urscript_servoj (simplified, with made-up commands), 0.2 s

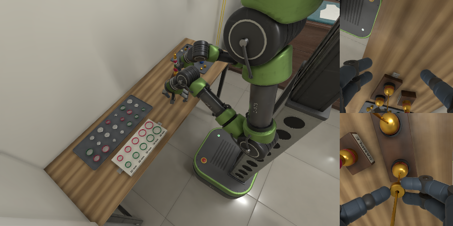R joints -39 -7 117 -32 -77 -134, 429 -19 919, 11 2 -99, -98 15 -10, 14, tips 0 -16 129, 12 14 131, -12 15 131. L joints -13 -25 135 -12 -69 -140, 376 144 936, 10 -25 -96, 93 37 0, 71, tips 0 45 145, 12 -43 146, -12 -43 147. Torso joints 683. Base. Camera 29 603 1629, 38 -42 -82, -82 -57 -8
right: servoj([-0.6826, -0.1138, 2.0461, -0.5525, -1.3436, -2.3342])
right: rq_move(227)
right: set_thumb([0.000, -0.016, 0.129])
right: set_index([0.012, 0.014, 0.131])
right: set_middle([-0.012, 0.015, 0.131])
left: servoj([-0.2187, -0.4339, 2.3541, -0.2013, -1.2009, -2.4444])
left: rq_move(111)
left: set_thumb([0.000, 0.045, 0.145])
left: set_index([0.012, -0.043, 0.146])
left: set_middle([-0.012, -0.043, 0.147])
set_torso([0.683])
set_base([0.000, 0.000, 0.0000])

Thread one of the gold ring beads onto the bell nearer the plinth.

right: servoj([-0.6817, -0.1173, 2.0385, -0.5537, -1.3317, -2.3271])
right: rq_move(219)
right: set_thumb([0.000, -0.019, 0.129])
right: set_index([0.012, 0.017, 0.131])
right: set_middle([-0.012, 0.018, 0.131])
left: rq_move(110)
set_base([0.000, 0.000, -0.0001])
